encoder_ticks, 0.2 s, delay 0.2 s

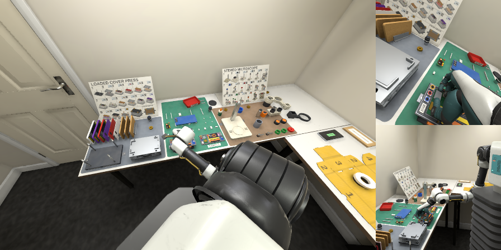R joints -7 16 106 1 -62 45, 420 -333 814, 10 18 -98, 83 -55 -2, 8, tips 18 30 107, 18 63 108, 6 43 68, -10 41 61, -21 40 55. Torso joints 405. Base. Head -47 49. Camera 48 -61 1505, 45 -48 -76, -73 -69 1
1964,2236,3252,2060,1337,2561,8,18,30,107,18,63,108,6,43,68,-10,41,61,-21,40,55,405,0,0,2048,1519,2602

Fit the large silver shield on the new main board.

1964,2234,3250,2059,1338,2560,7,18,30,106,18,62,108,6,43,69,-10,41,61,-21,40,55,405,0,0,2048,1519,2602
